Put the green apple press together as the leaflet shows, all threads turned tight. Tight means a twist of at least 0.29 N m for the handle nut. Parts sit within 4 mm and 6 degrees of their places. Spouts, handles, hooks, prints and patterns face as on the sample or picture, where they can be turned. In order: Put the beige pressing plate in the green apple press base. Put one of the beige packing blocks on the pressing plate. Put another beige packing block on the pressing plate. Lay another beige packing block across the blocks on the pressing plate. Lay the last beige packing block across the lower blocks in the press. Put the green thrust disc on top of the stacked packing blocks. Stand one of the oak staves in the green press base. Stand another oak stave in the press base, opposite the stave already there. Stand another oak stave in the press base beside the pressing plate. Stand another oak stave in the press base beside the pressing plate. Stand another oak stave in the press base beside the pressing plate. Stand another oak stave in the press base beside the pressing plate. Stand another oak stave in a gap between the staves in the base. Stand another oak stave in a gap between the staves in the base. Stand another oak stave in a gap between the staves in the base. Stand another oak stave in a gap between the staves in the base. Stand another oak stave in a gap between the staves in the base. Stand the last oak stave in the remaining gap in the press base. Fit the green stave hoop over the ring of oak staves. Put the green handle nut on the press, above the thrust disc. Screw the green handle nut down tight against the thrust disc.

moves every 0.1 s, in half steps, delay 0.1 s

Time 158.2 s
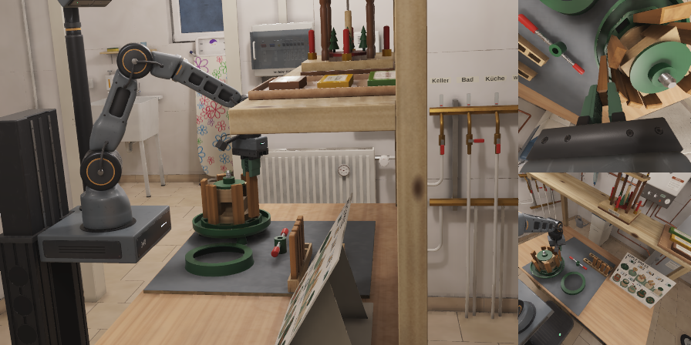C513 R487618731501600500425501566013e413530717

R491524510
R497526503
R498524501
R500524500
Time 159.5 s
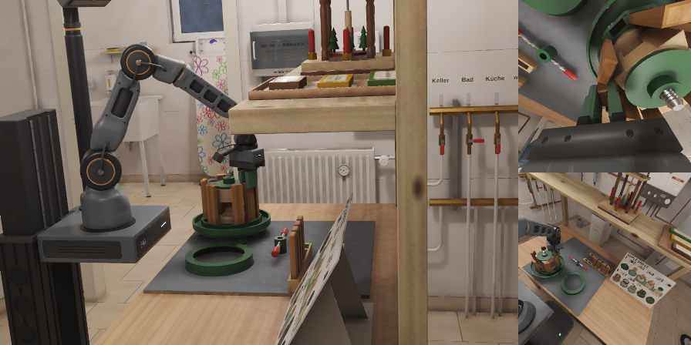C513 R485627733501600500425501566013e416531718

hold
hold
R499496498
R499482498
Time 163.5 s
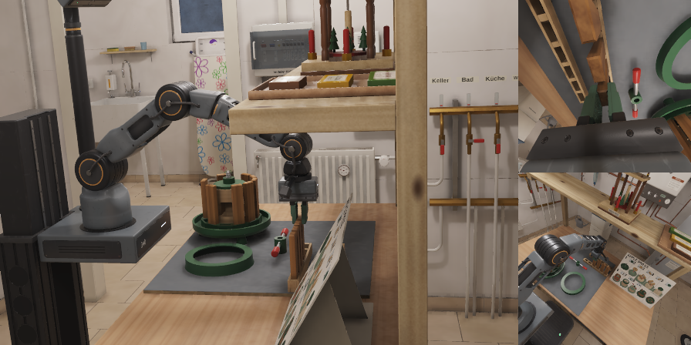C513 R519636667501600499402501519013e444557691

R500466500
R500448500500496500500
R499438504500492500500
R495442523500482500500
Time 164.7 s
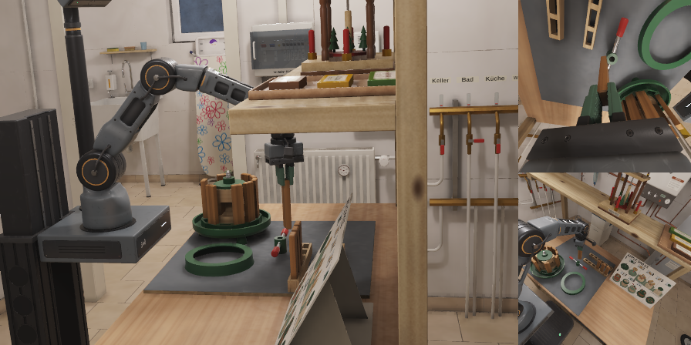C513 R511618703500600499405500470013e432541707

R475496610502462499500
R475496610502462499500
R475494610501464502500
R475494610501464502500
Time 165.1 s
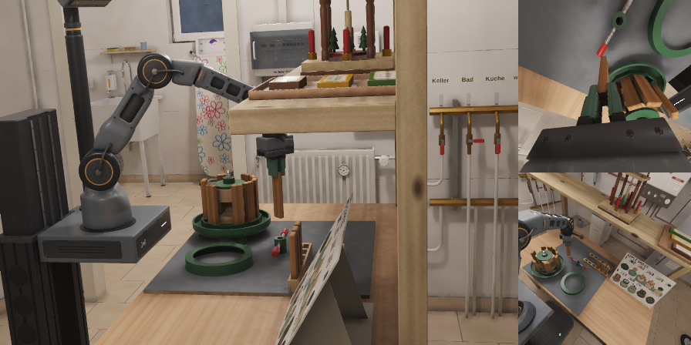C513 R505617727501600499417500445013e427538716

R475496610500462500500
R472496607500462500500
R466496605501464502500
R454494599503462501500
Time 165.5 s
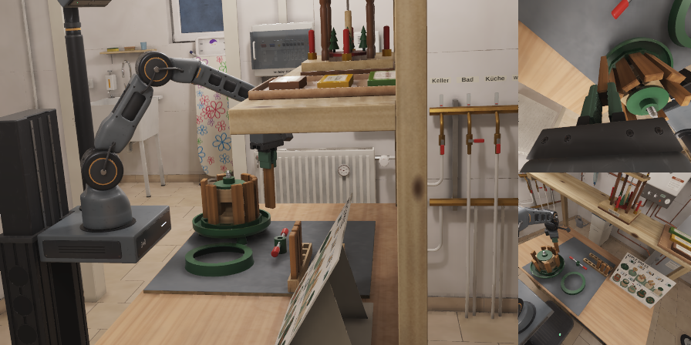C513 R499616750500600499435499424013e425537724

R440494591502462499500
R426494581500462500500
R420496568501464502500
R430504535501466502500
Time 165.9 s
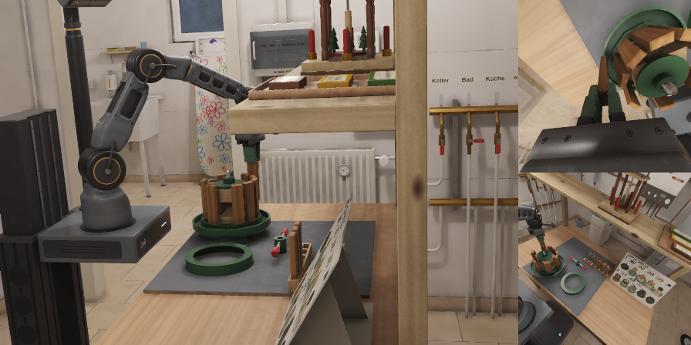C513 R485615769500600499459499409013e418535730

R444510504501468502500
R466514482500476500500
R483514476500484500500
R494508483
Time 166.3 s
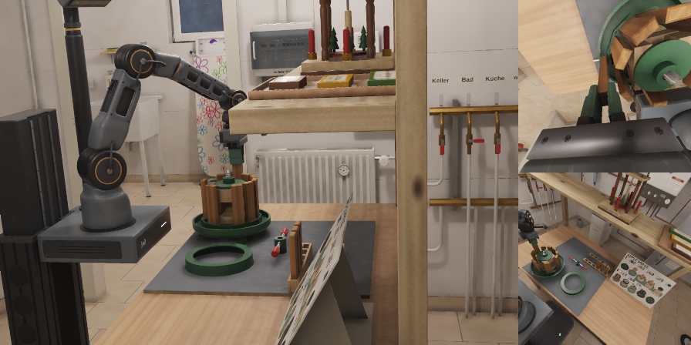C513 R475618769500600499478499402013e411531729

R497502492
hold
hold
R498500488
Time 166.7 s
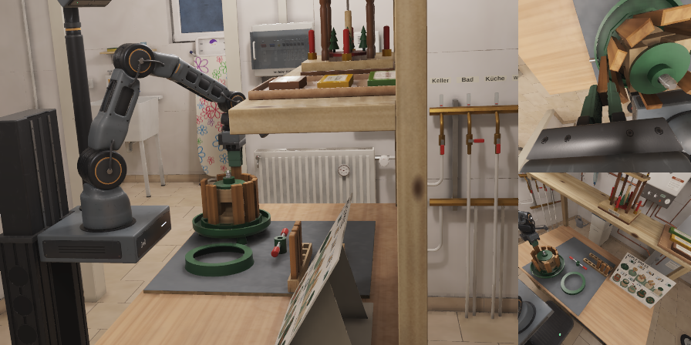C513 R474618768500600499480499402013e411531728

R493502479502500499500
R493510479
R495518487
R498524494
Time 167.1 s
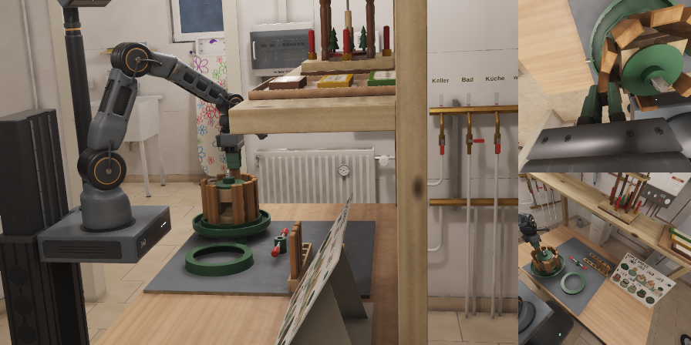C513 R473620764500600500480500402013e409530726

R499524498
R499522498
R500522500
R500520500
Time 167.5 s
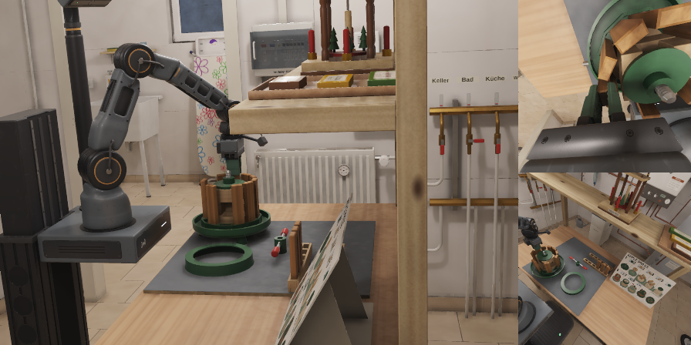C513 R473625764500600500480500402013e411531727

R498516501
hold
R500506500
hold
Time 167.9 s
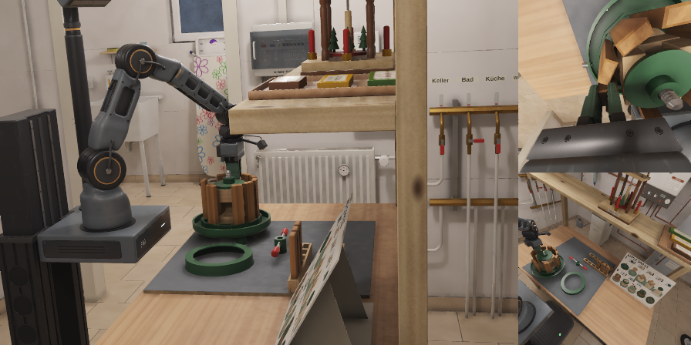C513 R473627764501600500480500402013e412531728

hold
R500506500502500499510
R500506500500500500508
R500506500500500500500
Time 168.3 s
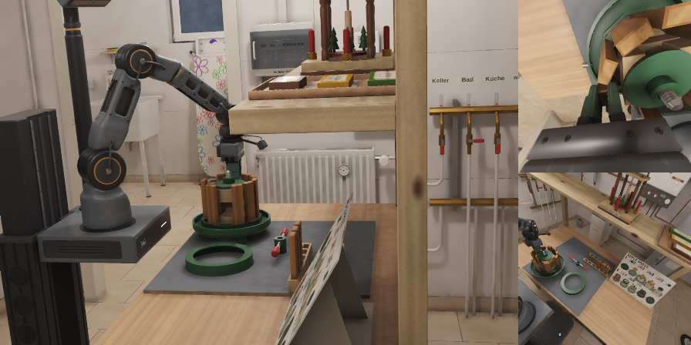C513 R473627764501600500480501402013e412531728

hold
hold
hold
R500496500
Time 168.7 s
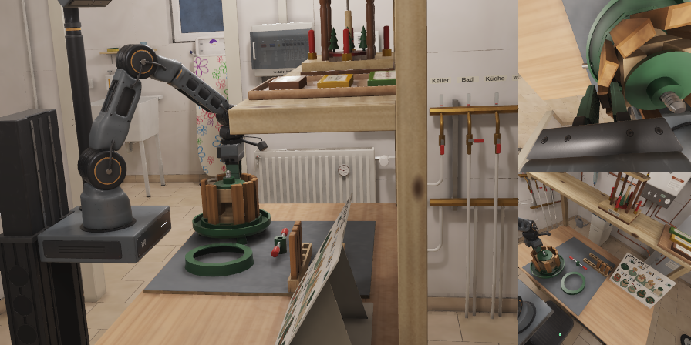C513 R473628764501600500480500402021e412532728

R500482500
R502466499500498500500
R502448495500488500500
R504438488500478500511
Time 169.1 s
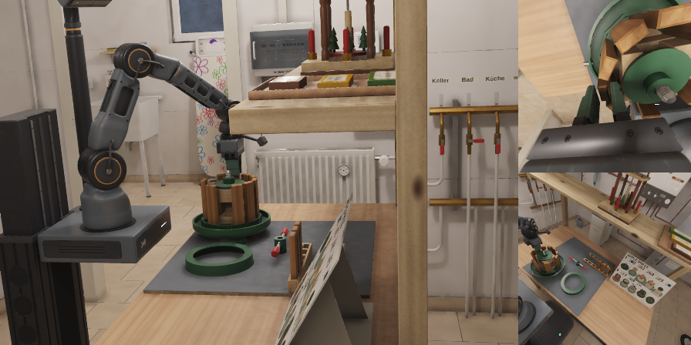C513 R473623764501600500482500402021e411531727

R512444468500470500500
R522458448500464500500
R531484424501462502500
R536504409501462502500
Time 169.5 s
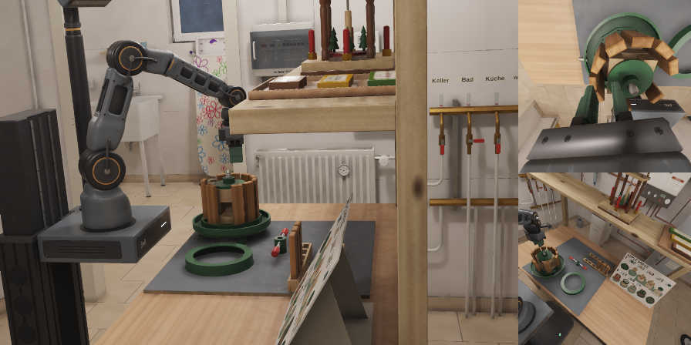C513 R476612756501600501506501400029e407529723

R540516401500462500500
R541518397497460499500
R540518395498460501500
R541518397500462500500
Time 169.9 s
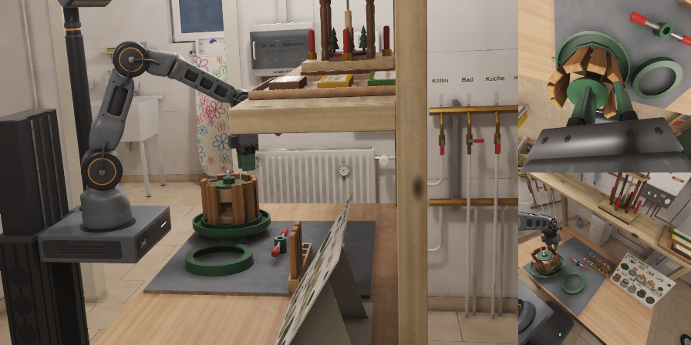C513 R485615734500600501534500406032e410529718

R542518396500462500500
R542520396497460499500
R542518396497460499500
R542518396499460498500
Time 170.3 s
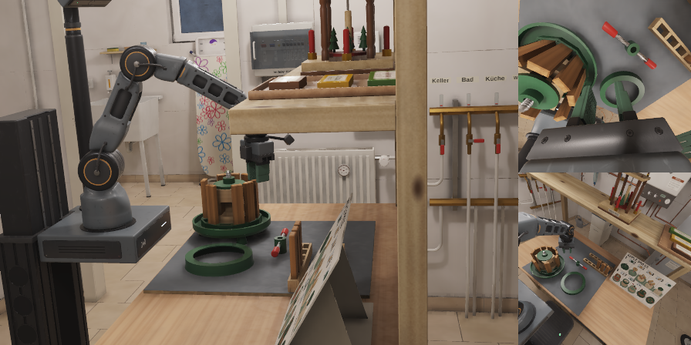C513 R494619713500600501559500419032e417532712

R542518396500462500500
R541520397500462500500
R541520397500460500500
R541518397499460498500
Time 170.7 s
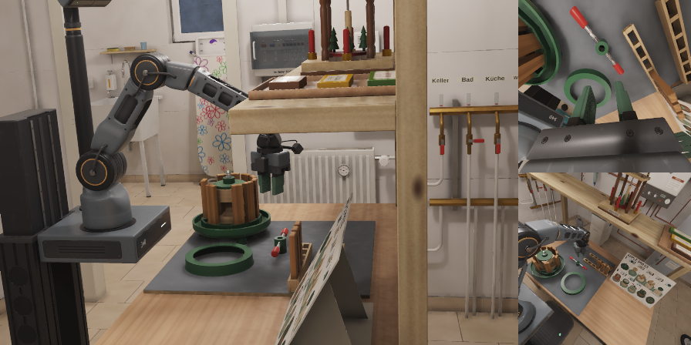C513 R503623691499600501579501439032e426537704

R541518399497462499500
R541520399497462499500
R541520403500462500500
R538516408500466500500
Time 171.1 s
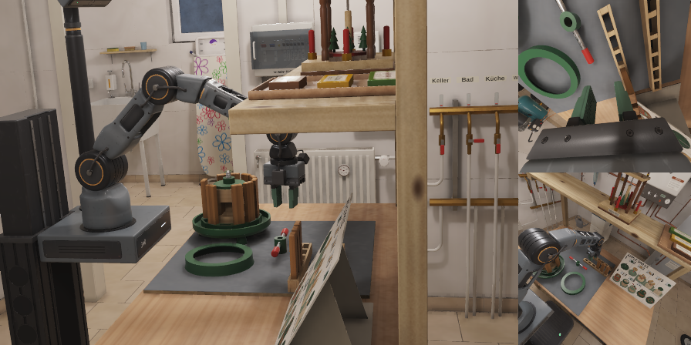C513 R512626669500600500593501464032e436546695

R527512431499474498500
R517508458499484498500
R509504482497492499500
R504502494
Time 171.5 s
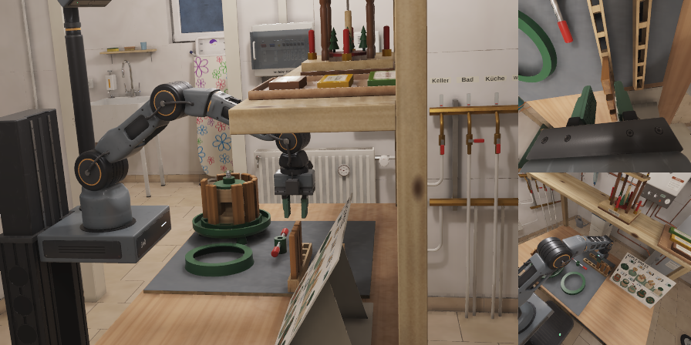C513 R517628656500600501598500480032e442556687

hold
hold
R502514499
R502526499502500499500
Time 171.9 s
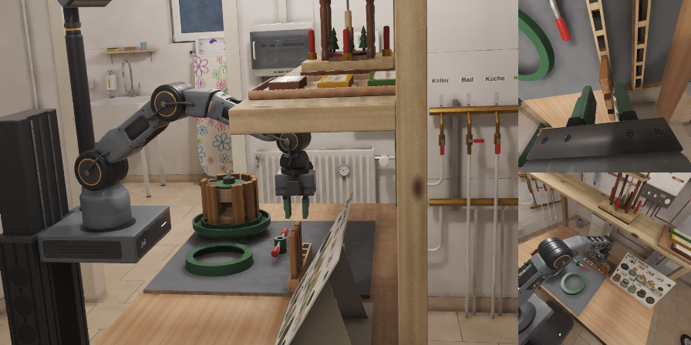C513 R517629656500600500598500481032e442557687

R500534500
R500530500
R500520500
hold
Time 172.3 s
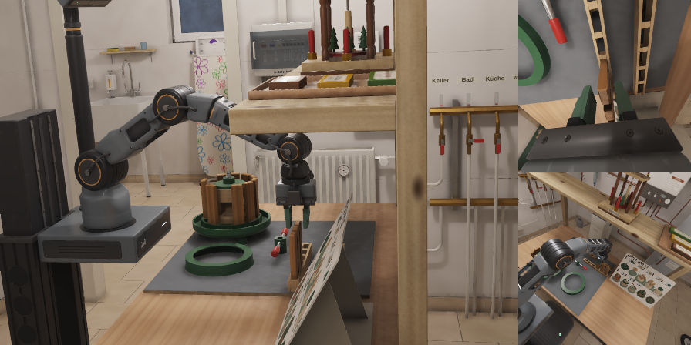C513 R517635656500600500598500481032e443559686

hold
R500498500500502500475
hold
hold
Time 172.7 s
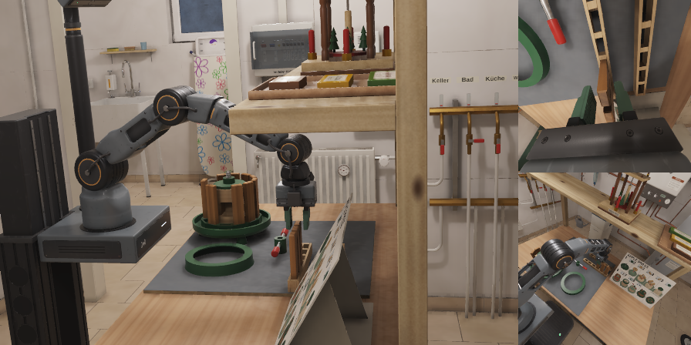C513 R518636656500600500598500480032e444559686

hold
hold
hold
R500498500
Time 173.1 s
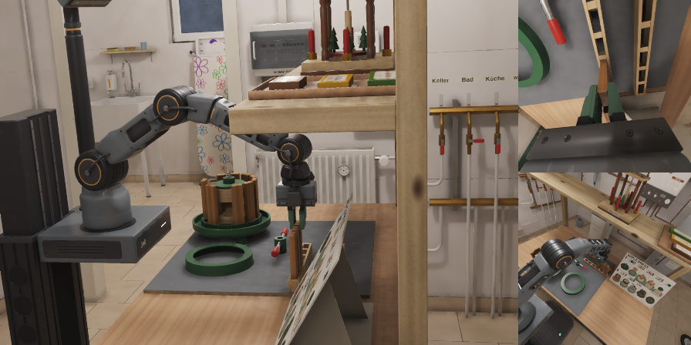C513 R518635656500600500598500480013e444559686

R500484500
R500468500
R499450503
R494442506500502500500
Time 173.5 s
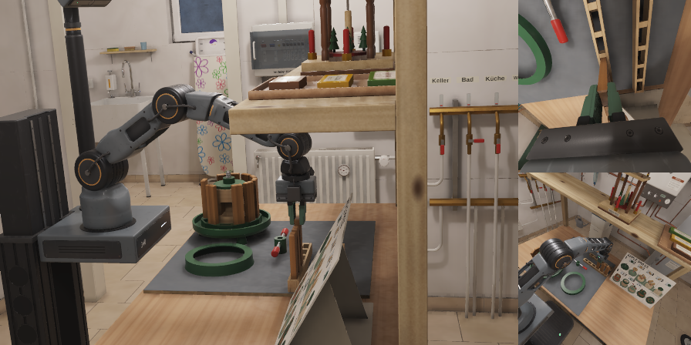C513 R517631656500600500598500480013e443558686

R479452518500504500500
R461470533500506500500
R440482553500508500500
R426486566500510500500
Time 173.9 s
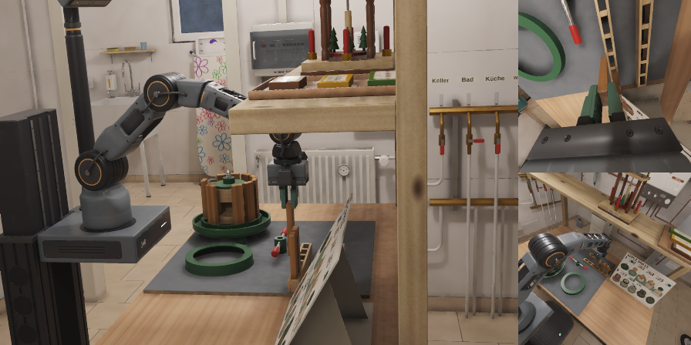C513 R512623661501600500597499477013e437550689

R417488573500510500500
R417488571501510502500
R417488571501510502500
R417488571501510502500
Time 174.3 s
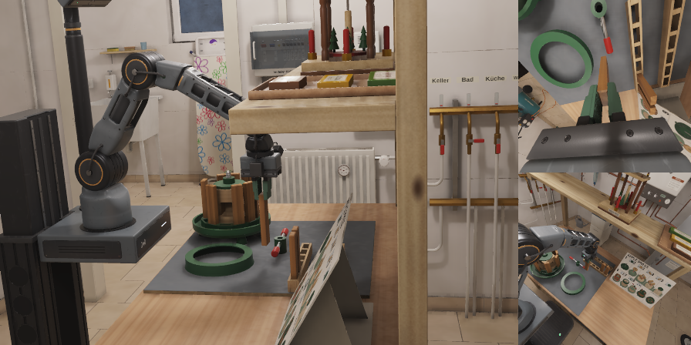C513 R494620676501600500595499470013e423536698

R415488574500512500500
R417488573502512499500
R419488571503510501500
R419488571501510502500
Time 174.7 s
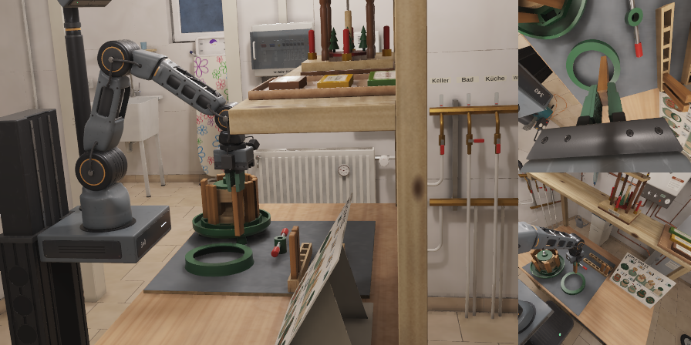C513 R476618691502600500592499462013e406528706

R417488573501510502500
R419488577501510502500
R426490579501512502500
R432492585501512502500
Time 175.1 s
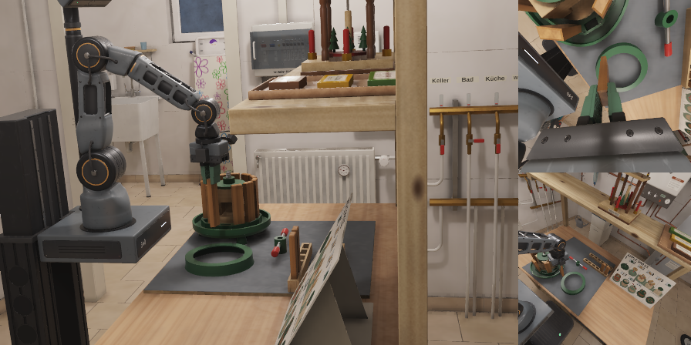C513 R458616707501600500589499455013e387524711

R441492592502510499500
R449494598502510499500
R457496602501510502500
R465498605501512502500
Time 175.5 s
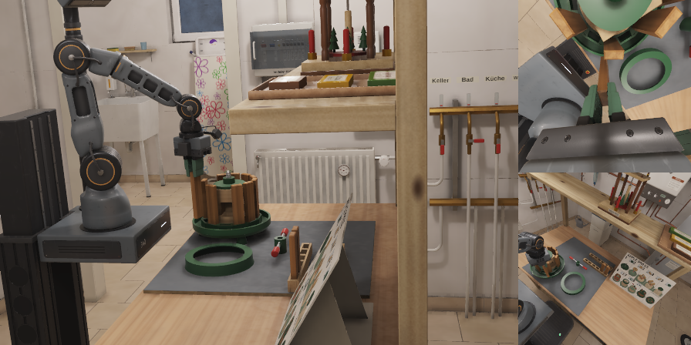C513 R446615726501600500585499448013e373525710

R474498608503512501500
R481498610502510499500
R503500607502510499500
R525502602503510501500
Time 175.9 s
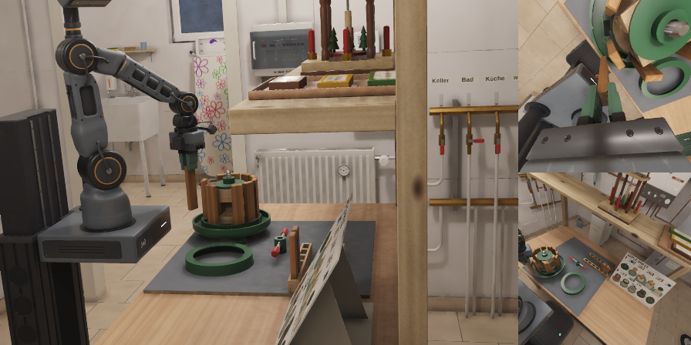C513 R440615748502600500581499441013e376525707

R545506573501510502500
R554512540500510500500
R548516511502508499500
R535514492502506499500
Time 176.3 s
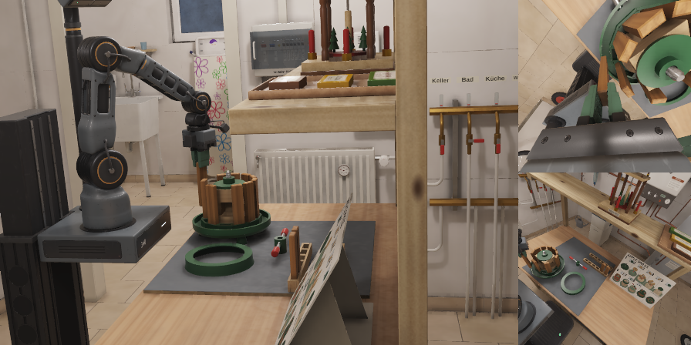C513 R449616761501600500576500435013e390525716

R518508490
R507502495
hold
hold
R507502491
